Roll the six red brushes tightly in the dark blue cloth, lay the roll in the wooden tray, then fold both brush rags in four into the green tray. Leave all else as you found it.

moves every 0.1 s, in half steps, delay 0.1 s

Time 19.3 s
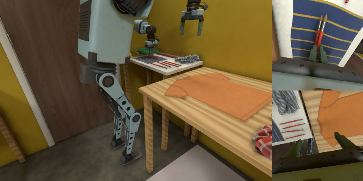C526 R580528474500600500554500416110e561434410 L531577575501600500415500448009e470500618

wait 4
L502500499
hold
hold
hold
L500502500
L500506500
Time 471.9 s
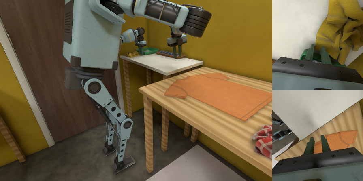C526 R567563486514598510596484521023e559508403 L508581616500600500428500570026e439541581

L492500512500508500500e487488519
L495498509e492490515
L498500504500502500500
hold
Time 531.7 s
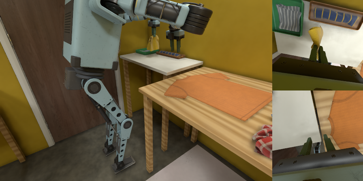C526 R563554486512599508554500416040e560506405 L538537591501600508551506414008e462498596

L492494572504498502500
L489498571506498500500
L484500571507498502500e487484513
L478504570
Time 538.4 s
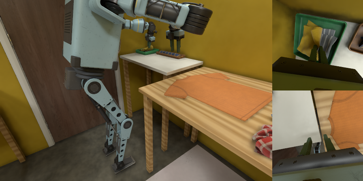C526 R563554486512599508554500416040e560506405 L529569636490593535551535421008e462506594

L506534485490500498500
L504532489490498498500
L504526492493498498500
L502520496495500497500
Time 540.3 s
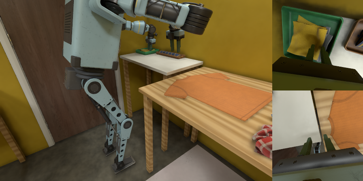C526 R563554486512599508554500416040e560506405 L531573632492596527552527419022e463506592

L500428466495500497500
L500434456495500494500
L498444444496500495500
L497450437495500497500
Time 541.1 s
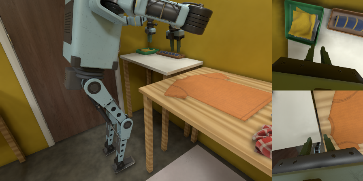C526 R563554486512599508554500416040e560506405 L529551609496598521553520417022e454502600

L493490420496500501500
L491488421496498501500
L493490438e507494496
L495494457498500501500e508484501
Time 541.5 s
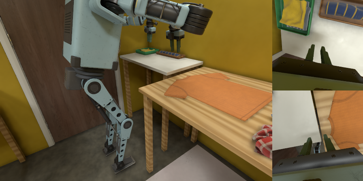C526 R563554486512599508554500416040e560506405 L527548592496598519553518417022e455504599

L499498477e506486500
hold
L500498500
hold
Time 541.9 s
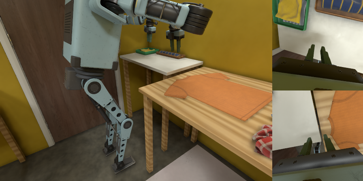C526 R563553486512599508554500416040e560506405 L527547586495598518553518417022e456501599

R500500500500500500506 L500500497500500500509
R499496498 L500498487
R499494498500500500512 L501494473499500498520e504494499
R499490496 L500490456499500496500e507486499
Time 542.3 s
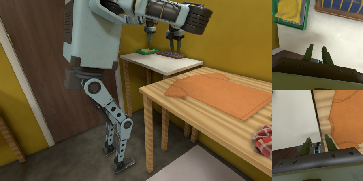C526 R562553485512599508554500416046e560506405 L527547585495598518553518417031e456501599

R498488494500500500513 L498490444499500496520e513478500
R496486493 L498490439500502497500e516484494
R498486494498500501513 L500488438500502497520e519492489
R499484496 L500486440499500496500e521482490
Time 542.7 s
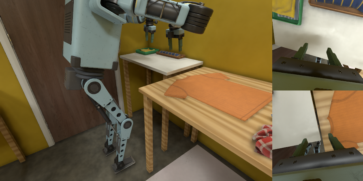C526 R562551484512599508554500416071e560505404 L526545573498598518553516417065e459498599

R496488495500500500506 L498490442499500496511e521480490
R496490495 L500492453e518490490
R497492497 L500494466e514498491
R499496498 L499498483
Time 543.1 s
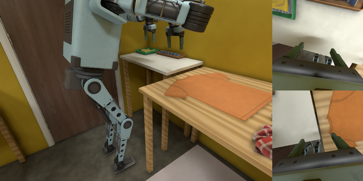C526 R561548483512599508554500416090e560503403 L526542561501598518553514417090e463495596

hold
L500500500499500498500
hold
hold
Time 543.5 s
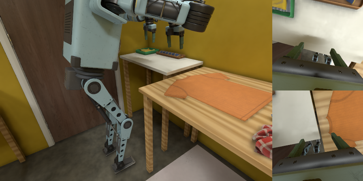C526 R561547483512599508554500416090e560503403 L526542559501599517553514417090e464495596

hold
hold
L500500500
hold
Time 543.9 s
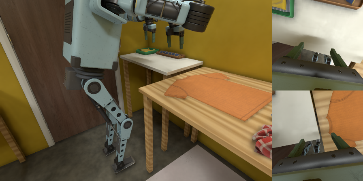C526 R561547483512599508554500416090e560503403 L526542559502599517553514417090e464495596

hold
hold
hold
hold
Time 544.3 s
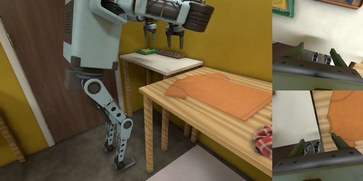C526 R561547483512599508554500416090e560503403 L526542559502599517553514417090e464495596

done
